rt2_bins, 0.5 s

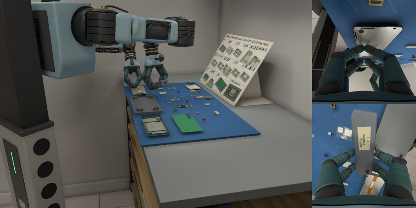R 450 -121 73, -8 -23 -97, -94 35 -1, 31, tips 19 -24 130, 19 24 131, -19 27 131, -19 -24 130. L 470 42 42, -40 -50 -77, 78 -63 1, 0, tips 18 8 130, 19 -6 129, -19 -8 130, -19 9 131. Base. Camera -466 -881 401, 72 60 -33, 64 -77 -1

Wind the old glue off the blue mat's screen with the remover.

0 128 128 128 128 128 128 217 128 128 128 128 128 129 128 128 128 128 128 129 128 128 128 128 128 128 251 128 128 128 128 128 128 128 128 128 128 128 128 128 128 128
